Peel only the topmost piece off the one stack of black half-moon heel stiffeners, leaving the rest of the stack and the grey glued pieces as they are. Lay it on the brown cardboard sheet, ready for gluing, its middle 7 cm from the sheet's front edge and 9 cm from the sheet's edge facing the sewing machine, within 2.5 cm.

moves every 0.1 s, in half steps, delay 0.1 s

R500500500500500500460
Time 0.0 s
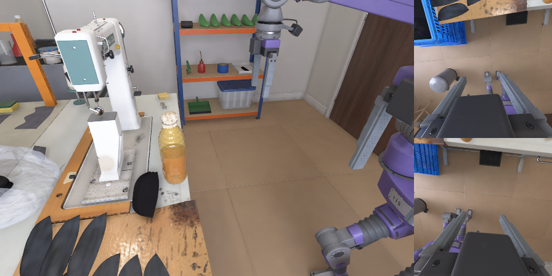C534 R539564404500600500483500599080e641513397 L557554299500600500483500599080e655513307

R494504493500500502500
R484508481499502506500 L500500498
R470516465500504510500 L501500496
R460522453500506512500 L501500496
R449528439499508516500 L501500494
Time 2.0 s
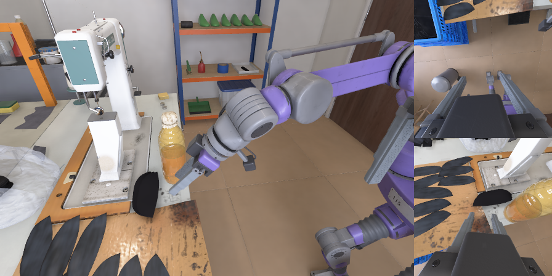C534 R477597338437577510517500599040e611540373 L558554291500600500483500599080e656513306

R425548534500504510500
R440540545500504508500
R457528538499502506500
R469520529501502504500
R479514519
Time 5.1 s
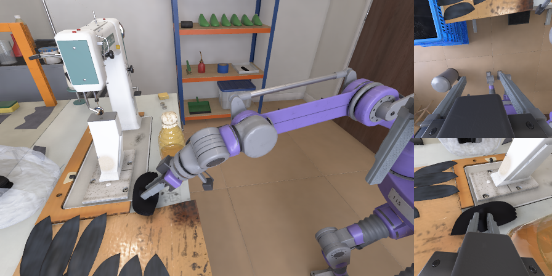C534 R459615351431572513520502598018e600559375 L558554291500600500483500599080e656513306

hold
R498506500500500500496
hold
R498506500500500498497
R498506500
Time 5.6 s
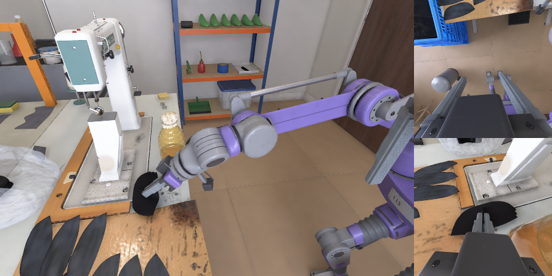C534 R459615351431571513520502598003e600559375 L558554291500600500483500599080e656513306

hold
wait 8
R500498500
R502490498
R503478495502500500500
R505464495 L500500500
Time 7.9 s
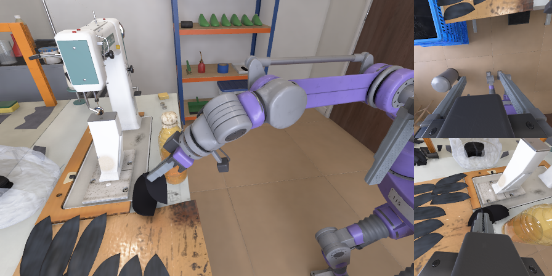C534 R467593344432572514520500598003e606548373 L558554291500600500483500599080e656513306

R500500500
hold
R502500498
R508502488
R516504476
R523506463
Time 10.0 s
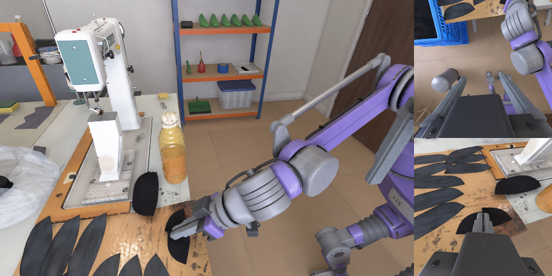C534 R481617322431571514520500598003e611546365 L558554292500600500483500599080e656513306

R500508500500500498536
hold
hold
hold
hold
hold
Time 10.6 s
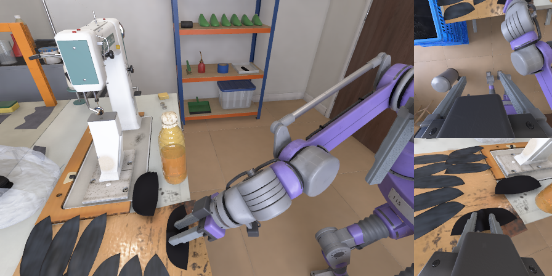C534 R482617322431571513520500598038e611546365 L558554291500600500483500599080e656513306

R498506500
R498494500
R498478502
R503454504
R509436506
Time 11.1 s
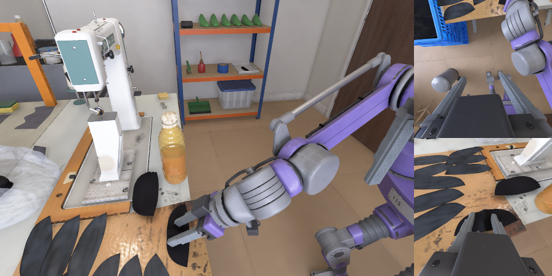C534 R481614322432572514520500598039e612544365 L558554291500600500483500599080e656513306

R516428509
R521426512
R519436512
R516450509
R509468506
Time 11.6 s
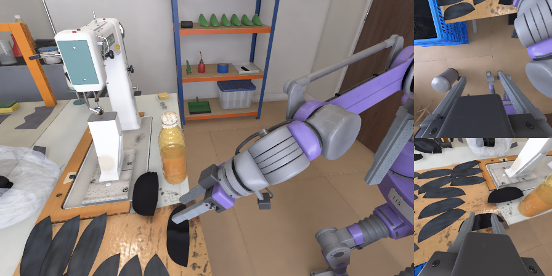C534 R486596325432572513520500598039e618535369 L558554291500600500483500599080e656513306

R505480503
R502490502
hold
hold
hold
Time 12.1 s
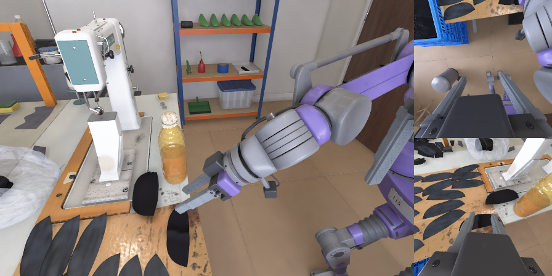C534 R487592325432572513520500598039e619534370 L558554291500600500483500599080e656513306

hold
hold
hold
hold
hold
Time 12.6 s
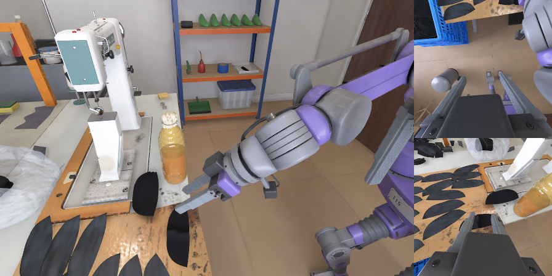C534 R487592325432572513520500598039e619534370 L558554291500600500483500599080e656513306

hold
hold
hold
hold
hold
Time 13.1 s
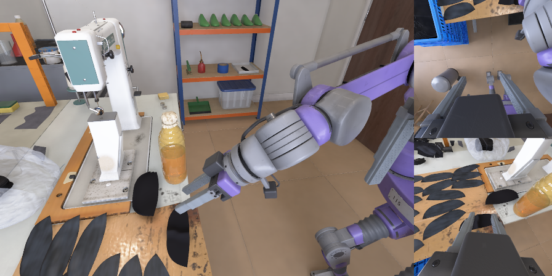C534 R487592325432572513520500598039e619534370 L558554291500600500483500599080e656513306

done
